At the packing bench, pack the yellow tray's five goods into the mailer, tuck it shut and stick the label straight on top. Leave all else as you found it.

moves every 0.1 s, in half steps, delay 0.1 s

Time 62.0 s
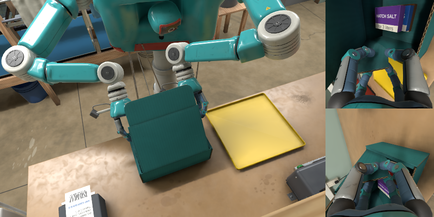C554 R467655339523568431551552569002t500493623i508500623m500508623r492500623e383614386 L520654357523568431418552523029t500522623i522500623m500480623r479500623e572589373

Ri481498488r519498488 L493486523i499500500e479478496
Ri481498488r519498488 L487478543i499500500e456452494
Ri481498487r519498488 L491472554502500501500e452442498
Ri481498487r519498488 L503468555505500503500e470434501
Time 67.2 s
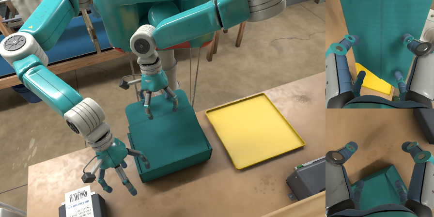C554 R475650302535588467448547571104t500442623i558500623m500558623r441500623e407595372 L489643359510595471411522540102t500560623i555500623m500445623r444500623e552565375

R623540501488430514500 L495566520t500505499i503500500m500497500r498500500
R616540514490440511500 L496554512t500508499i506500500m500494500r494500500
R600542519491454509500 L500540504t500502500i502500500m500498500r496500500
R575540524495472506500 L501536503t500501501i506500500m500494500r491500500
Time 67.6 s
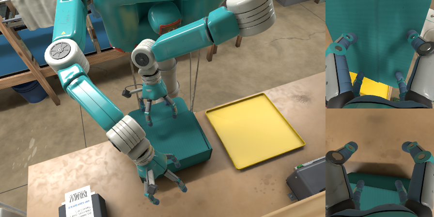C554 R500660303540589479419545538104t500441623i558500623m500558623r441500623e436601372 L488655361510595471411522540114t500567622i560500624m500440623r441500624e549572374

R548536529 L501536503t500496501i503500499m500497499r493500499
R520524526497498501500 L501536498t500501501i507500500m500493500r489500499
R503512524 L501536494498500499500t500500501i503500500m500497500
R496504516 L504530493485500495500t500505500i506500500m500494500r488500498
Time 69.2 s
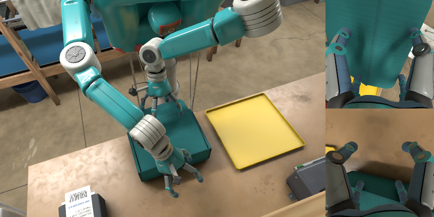C554 R507666310540589479417545534104t500441623i558500623m500559623r441500623e437604373 L490654365501594467403509524126t500569624i570500623m500430623r429500623e555571373

L501494503498498504500
Rm500501500
hold
hold
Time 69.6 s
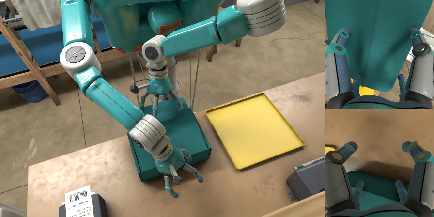C554 R507666310540589479417545534104t500441623i559500623m500559623r441500623e437604373 L490654365499594466403508523125t500569624i570500623m500430623r431500623e556571373

Rm500501500 L500498500500502500500
L498498499499504497500
L501494494495506497500
L502488492487506498500
Rm500499500 L505486491481504497500
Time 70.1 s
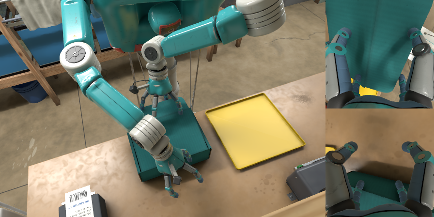C554 R507666310540589479417545534105t500441623i558500623m500560623r441500623e437604373 L490653364499593464404509526125t500569624i570500623m500430623r430500623e555570374

L505488489478502495500
L504490488477502493500r504500502
Rr499500500 L505488487477504493500r506500503
L506488483479504494500r508500504
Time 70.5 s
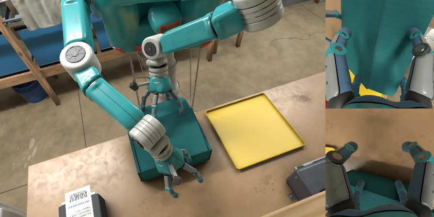C554 R507666309540589479417545534104t500441623i558500623m500559623r443500623e437604373 L491651362501587452405516525125t500569624i570500623m500430623r424500621e552568374

Rr497500500 L508492479480504495500t500500499r511500504
Rm500501500 L508494475486506497500r514500505
Rr495500499 L508496471492508498500r515500506
Rr494500499 L510500462502512501500r517500506
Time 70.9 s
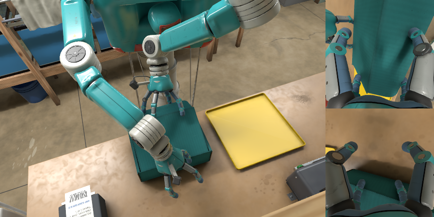C554 R507666309540589479417545534103t500441623i558500623m500558623r445500624e437604373 L492650359502581441406521526126t500570623i570500623m500430623r422500620e551566375

L511504461512514504500r517500506
Rr493500499 L511506456522516505500t500500501r517500505
Rr492500499 L508508457529518505500e544504497
Rm500502500r492500498 L507502472517502502500
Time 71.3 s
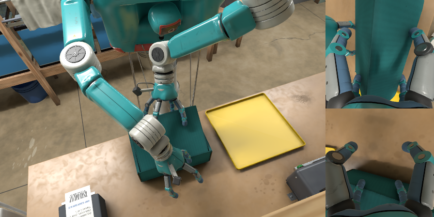C554 R507666309540589479417545534103t500441623i558500623m500558623r444500624e437604373 L493651351495586449408516537126t500570623i570500623m500430623r431500623e559567374

Rr492500498 L505496491504484496500
Rm500501500r492500498 L501498498513486491500r507500502
L500502491530494488500t500499500m500502501r505500501
Rm500500499 L500502491526500493500t500498500r503500501
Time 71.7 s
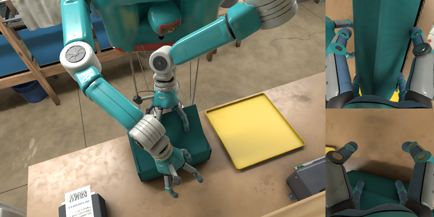C554 R507666310540589479417545534104t500441623i559500623m500559624r440500623e437604373 L494652348499592462407514535126t500572623i570500623m500429623r436500625e559568374

Lr502500500
Lt500497501r501500500
Lm500504501r500500499
Lt500497501r499500500
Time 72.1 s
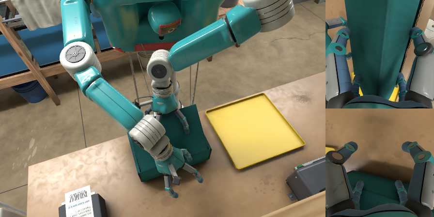C554 R507666309540589479417545534103t500441623i558500623m500558623r440500623e437604373 L494652347501595470408513536126t500571623i570500623m500429622r435500624e559568374

Rm500501501r497500500 L502500501501500498500m500504502r499500500
L500504500508502497500m500504502r498500500
L498508499513504496500t500496502m500505502r498500500
Rr498500500 L497510496516506495500r498500499
Rr498500499 L496510496516506495500
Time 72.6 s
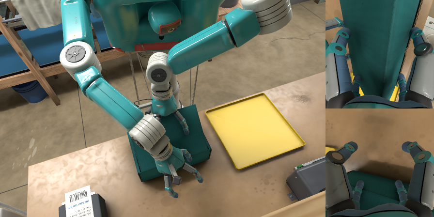C554 R507666310540589479417545534105t500441623i558500623m500559624r440500623e437604373 L494653347503597476409513539126t500571623i570500623m500429623r432500624e558570373

L496510498514506494500t500496501r499500499
Rm500499499 L497510501t500496501
L499510502m500505502
Rr498500500 L499512502t500496501
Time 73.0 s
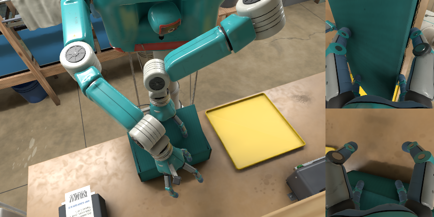C554 R507666310540589479417545534104t500441623i558500623m500558623r441500623e437604373 L494656347506598483411513543126t500570623i570500623m500429623r430500623e556573373

L499514502500500500500m500506502
Rm500502500 L499514502
L500512500504500502500i498500501
Rr499500500 L500510500509500505500
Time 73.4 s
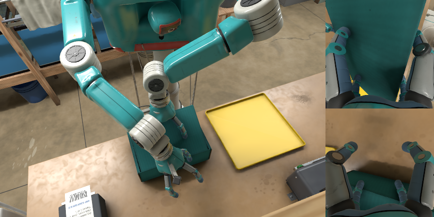C554 R507666310540589479417545534103t500441623i558500623m500558623r441500623e437604373 L493658347506598483411513544126t500569623i571500623m500429623r430500623e555575373

L501510503514498507500i497500501
Rm500502499 L501508503516498508500m500506501
L500508504516500508500m500507501
L498508508512500506500t500497500i496500501
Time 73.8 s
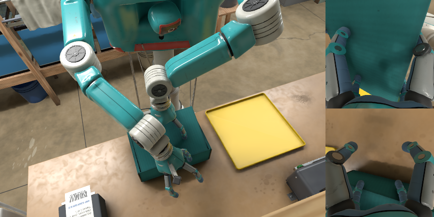C554 R507666310540589479417545534103t500441623i558500623m500558623r441500623e437604373 L493659348503600492411506545126t500569623i572500622m500429622r430500623e556578372

L497508510511498505500
Rm500503500 L495508513512498504500i495500502m500509503
L495508515512498504500r501500501
L495510518509500505500t500498501i494500503m500509504
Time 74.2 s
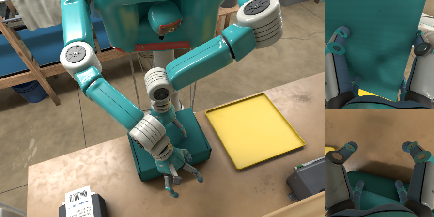C554 R507666310540590480417544534105t500441623i558500623m500559623r440500623e437604373 L493660349502600497410503544126t500569623i573500622m500429622r430500623e557579372

Rm500499500r501500500 L496512516507500504500i493500503m500509504
L496512512t500499501i492500503m500509504
L496514512r501500500
L497516510i492500503
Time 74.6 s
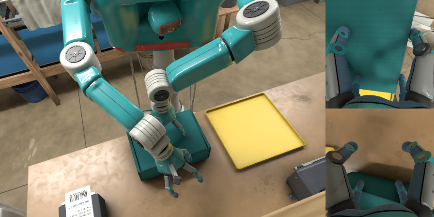C554 R507666310540589479417545534105t500441623i558500623m500559623r441500623e437604373 L492661350501600499410501544125t500568624i572500623m500429623r430500623e557580372

Lt500500501i492500502m500510503
L498506508501500503500t500502500i493500502
Lt500502499
Li496500501
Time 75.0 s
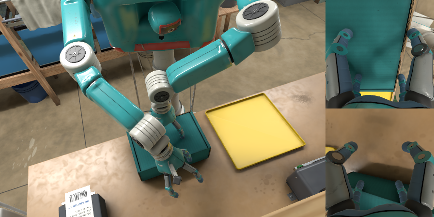C554 R507666310540589479417545534104t500441623i558500623m500559623r441500623e437604373 L492663351500600499410501544124t500569624i567500624m500432624r431500623e557581372

R498494499 L499498506m500507502
R496476491 L500478504504496502500i498500500m500506501
R489456481498500499500t500503500i496500500m500496500r503500500 L503454499503490504500i499500500
R459450475492498494500t500511500i488500500m500487500r512500500 L509444491504474506500i504500499m500498499
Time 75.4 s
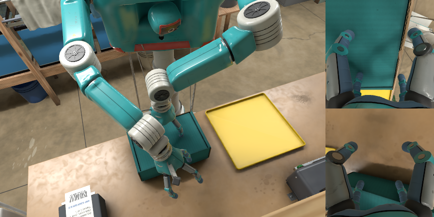C554 R506663308540589479417545533104t500441623i558500623m500559623r441500623e437603373 L492660351500600500409500542119t500570623i564500625m500437625r431500623e557581372

R425458476485496490500t500511500i488500500r512500500 L514450485504458509500i505500499m500494498
R396468479480494486500t500509500i488500500m500487500r512500500 L518462482506450510500m500493498
R386472483477494484500t500505500i488500500m500488500r512500500 L519468480506448510500t500496500i499500499m500500499r503500500
R383478488474494485500t500503500i488500500m500488500r512500500 L521474481506448510500t500487500i490500499m500510499r511500500
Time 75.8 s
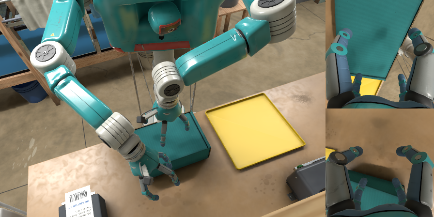C554 R489655302548583470420555525080t500452623i546500623m500546623r453500623e419601371 L495651347493600502401493512123t500570623i569500624m500432624r431500623e564576373

R382482494474496485500t500504500i488500500m500489500r512500500 L522474480504448511500t500487500i489500500r512500500e530484504
R380486498474496485500t500506500i495500500m500495500r505500500 L521476481504448511500t500490500i489500500m500510500r511500500
R378488501474496485500t500511500i495500500m500495500r505500500 L521474481504448511500t500494500i489500500m500511500r511500500
R379490504476496486500t500503500i498500500m500498500r502500500 L521476481506448510500t500496500i489500500m500512500r511500500
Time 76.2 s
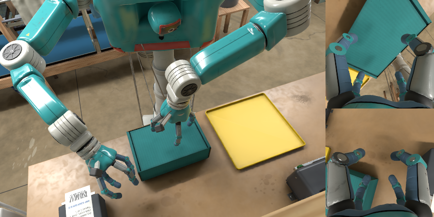C554 R463651301558569457427567510064t500458623i535500623m500535623r464500623e391604379 L500646342484599501405485473099t500556623i557500623m500444623r443500623e571572373

R379490504475496487500t500505499i490500498m500490498r510500498 L522474480506448510500t500495500i489500500m500511500r511500500
R380490502473496486500t500505500i499500500m500499500r502500500 L521474481505448512500t500494500i489500500m500511500r511500500
R380492502473496486500t500507499i494500499m500494499r507500499 L521476481504448511500t500493500i489500500m500512500r511500500
R387502510475496487500t500502500i503500501m500503501r498500501 L521476481504448509500t500492500i488500500m500512500r512500500
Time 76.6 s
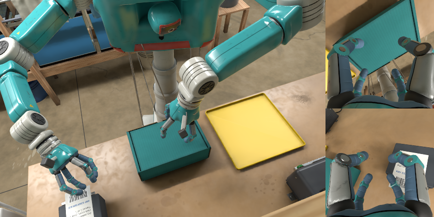C554 R437649301565554447434575495052t500465623i530500622m500530622r469500623e373610392 L504641338476597497425480438080t500550623i544500623m500457623r456500624e577570375

R402516517479496489500t500501500 L521476481506450510500t500492500i488500500m500512500r512500500
R433528522486498493500 L517478484504454509500t500491500i488500500m500513500r512500500
R468532524r498500500 L516480486503460508500t500488500i487500500m500513500r513500500
R489520517498500499500 L510486494502476505500t500488500i487500500m500513500r513500500
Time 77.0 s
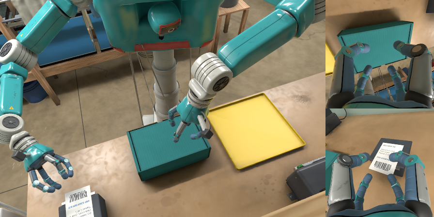C554 R418654305570542442439578484052t500467623i532500623m500532623r468500623e366622406 L508636333471595490456478413052t500538623i530500624m500472624r471500624e583566377

R498506508 Lt500488500i488500500m500506500r512500500
L499498502t500487499i493500499m500506499r507500499
Lt500488499i495500499m500504499r505500499
Lt500498499i495500498m500506498r505500498
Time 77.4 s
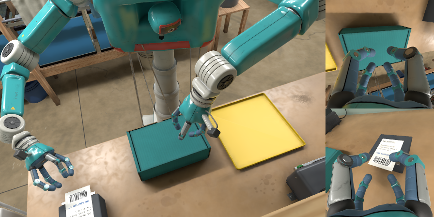C554 R418656306570542442440578484052t500467623i532500623m500532623r468500623e366623407 L509635332471595490460478411032t500525623i520500623m500480623r481500623e584566378

Lt500497498i489500496m500512496r511500496
Lt500497500i499500500m500501500r501500500
R500498500 Lt500497501
hold
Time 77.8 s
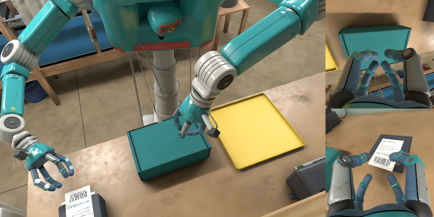C554 R418656306570542442440578484052t500467623i532500623m500532623r467500623e366623407 L509635332471595490460478411020t500519622i515500622m500485622r486500622e584566377

R501498503 Lt500501501i501500501m500499501r499500501
Lt500496498i492500497m500508497r507500497
Lt500498500i501500500m500499500r499500500
R504506502 Lt500495499i495500498m500505498r505500498
R513524505 Lt500500501i505500502m500495502r496500502
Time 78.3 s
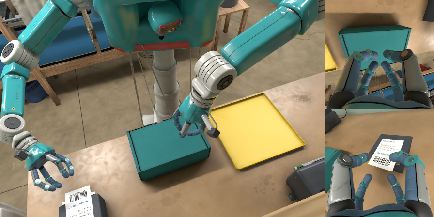C554 R418656306570542442440578484052t500467623i532500623m500532623r467500623e366623407 L509635332471595490460478411016t500517622i513500621m500487621r487500621e584566377

R522538505
R527542500
R524536492
R519520480
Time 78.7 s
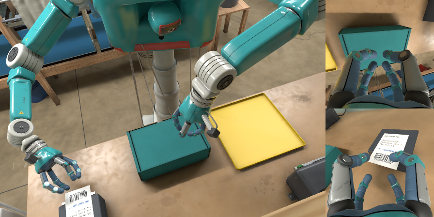C554 R422663306570542442440578484052t500467623i532500623m500532623r467500623e370627406 L509635332471595490460478411020t500517623i516500623m500483623r484500623e584566377

R514504473t500505500i495500500m500495500r505500500 Lr499500500
R511492479
R505488489t500505500i495500500m500495500r505500500
Rt500503499i496500499m500496499r504500499
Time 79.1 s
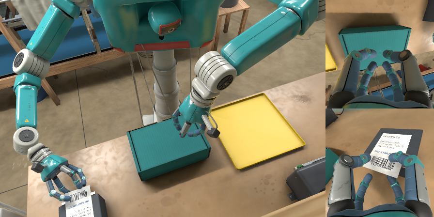C554 R426666300570542442440578484044t500471623i529500623m500529623r471500623e375628401 L509636332471595490460478411021t500517623i517500623m500483623r483500623e584566377

Rt500508497i489500496m500489496r511500496
Rt500502499i497500499m500497499r503500499
Rt500505499i492500498m500492498r508500498
Rt500501502i500500502m500500502r500500502
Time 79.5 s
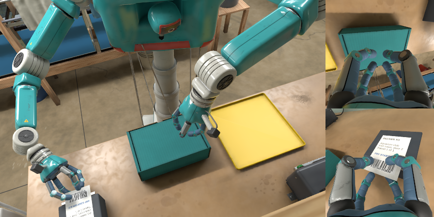C554 R426665300570542442440578484032t500477621i522500621m500522621r478500621e375628401 L509635332471595490460478411021t500517623i517500623m500483623r483500623e584566377

Ri499500502m500499502r501500502
Rt500502502i499500502m500499502r501500502
Rt500504501i497500501m500497501r503500501
Rt500505500i495500500m500495500r505500500
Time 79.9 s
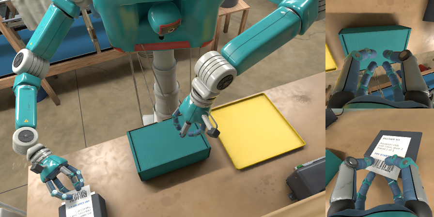C554 R426665300570542442440578484029t500478623i521500623m500521623r479500623e375628401 L509635332471595490460478411021t500517623i517500623m500483623r483500623e584566377

Rt500506500i495500500m500495500r505500500
Rt500506500i494500500m500495500r505500500
Rt500506500i495500500m500495500r505500500
Rt500506500i494500500m500495500r505500500
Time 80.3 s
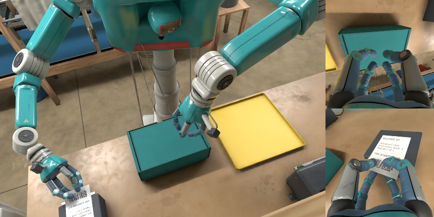C554 R426665300570542442440578484019t500484624i516500623m500516623r484500623e375628401 L509635332471595490460478411021t500517623i517500623m500483623r483500623e584566377

Rt500506500i494500500m500495500r505500500
Rt500506500i494500500m500494500r506500500
Rt500506500i494500500m500494500r506500500
Rt500506499i494500499m500494499r506500499
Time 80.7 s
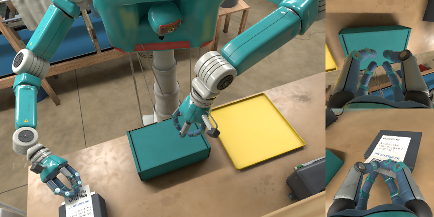C554 R426665300570542442440578484006t500491624i510500624m500511624r489500624e375628401 L509635332471595490460478411021t500517623i517500623m500483623r483500623e584566377

Rt500501499i499500499m500494499r501500499
Rt500506496i491500495m500493496r508500495
Rt500512493i483500490m500485491r517500490
Rt500517489i475500483m500479484r524500484
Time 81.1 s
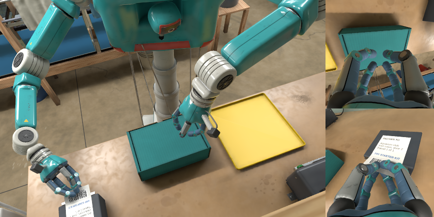C554 R426665300570542442440578484000t500493624i509500624m500507624r491500623e375628401 L509635332471595490460478411021t500517623i517500623m500483623r483500623e584566377

Rt500517489m500479485
Rm500479485
Rr521500486
hold
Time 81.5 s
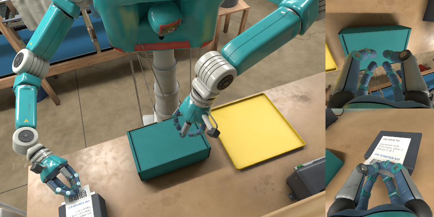C554 R426665300570541441440578484000t500495623i507500623m500506623r493500623e375628401 L509635332471595490460478411021t500517623i517500623m500483623r483500623e584566377

hold
R499484502
R500466500
R501448498
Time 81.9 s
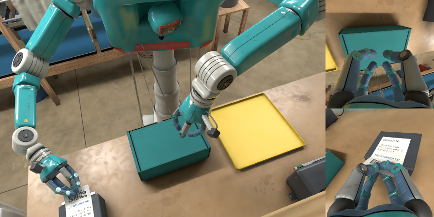C554 R426662300570542442440578484000t500495623i507500623m500506623r493500623e374627401 L509636332471595490460478411021t500517623i517500623m500483623r483500623e584566377

R501442498
R501436498
R500434500
R501434503
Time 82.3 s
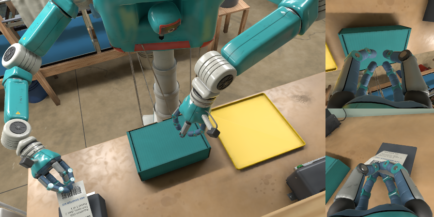C554 R426651299570542441440578484000t500495623i507500623m500506623r493500623e371622400 L509635332471595490460478411021t500517623i517500623m500483623r483500623e584566377

R499444506
R499464506
R500486504
hold
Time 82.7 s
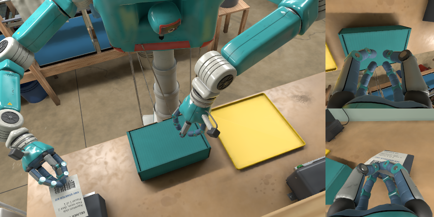C554 R426642300570542442440578484000t500495623i507500623m500506623r493500623e368615400 L509635332471595490460478411021t500517623i517500623m500483623r483500623e584566377

hold
R522496518r520499487
R547496535r520499487
R569494550m501479486r520499487
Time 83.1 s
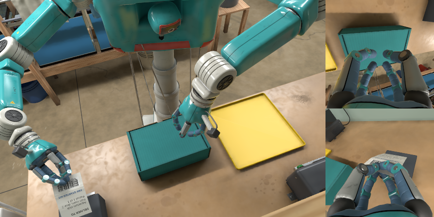C554 R431642303570542442440578484000t500495623i507500623m500506623r493500623e366614401 L509636332471595490460478411021t500517623i517500623m500483623r483500623e584566377

R581494557m501479486r520499487
R583494558499500502500m501479486r520498487
R578496558m501479486r520498487
R581496561m501479485r520498486e509522500
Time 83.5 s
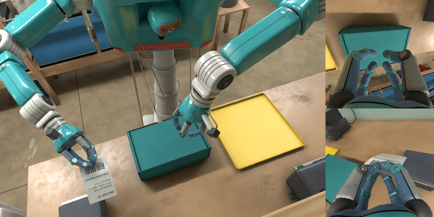C554 R448642315569542441439577483000t500495623i507500623m500506623r493500623e364606400 L509635332471595490460478411021t500517623i517500623m500483623r483500623e584566377

R585496563m501479485r520498487e523572507
R586494561m501479485r520498487
R587492562m501479485r520498487
R589494563m501479485r520498487
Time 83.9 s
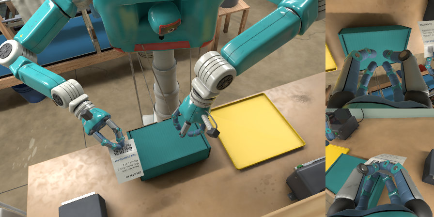C554 R465641327570542442439578483000t500495623i507500623m500506623r493500623e369618401 L509636332471595490459478411021t500517623i517500623m500483623r483500623e584566377

R589494563m501479485r520498487
R587494562m501479485r520498487
R585494563m501479485r520498487
R570510553m501479485r520498487
